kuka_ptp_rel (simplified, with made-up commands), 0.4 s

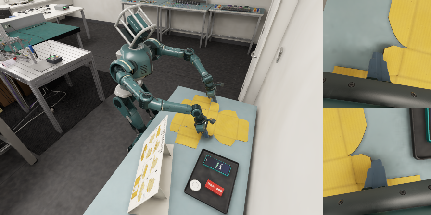R joints 81 29 -88 51 -103 58 -161, 701 -267 46, 44 4 -90, 9 -100 0, 0. L joints 88 14 -104 59 -108 62 -121, 667 101 46, 44 5 -90, 10 -100 0, 0. Torso joints 341. Base. Camera 781 -1046 926, -35 67 -66, 89 45 -1

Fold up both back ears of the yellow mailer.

R: PTP_REL {A1 1.97, A2 -5.13, A3 -1.51, A4 4.19, A5 -3.44, A6 2.86, A7 10.28}
L: PTP_REL {A1 -0.14, A2 -12.73, A3 1.46, A4 -12.84, A5 1.76, A6 2.52, A7 -1.26}
